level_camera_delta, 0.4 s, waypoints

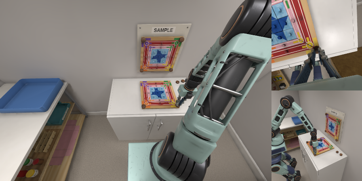R 335 648 407, 0 100 0, 100 0 2, 14. Base. Camera 1509, 0 77 63, 100 0 0

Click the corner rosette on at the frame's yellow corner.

R500513501500500500500
